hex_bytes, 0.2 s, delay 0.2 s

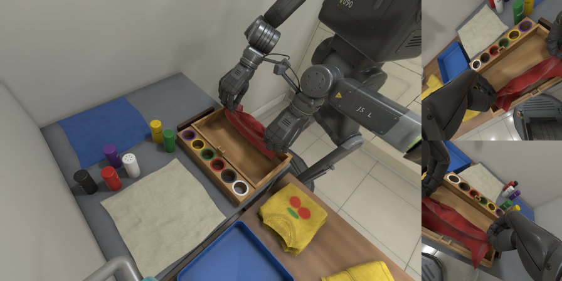R 118 490 541, 5 100 2, -76 5 -65, 0, tips 18 47 121, 21 60 126, 3 52 124, -13 50 122, -27 52 109. L 233 489 404, 26 93 28, 72 -37 59, 0, tips 17 -46 121, 18 -59 126, 4 -53 123, -13 -51 122, -27 -53 109. Base. Camera 608, 6 78 62, 100 -8 0

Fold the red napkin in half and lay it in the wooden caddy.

80086F88D7C480A7FEFFF8008008008008008007FE7F480180080080080080080080275F8658217F57FFFFF800800800800800800800800800800800800800800800800800800
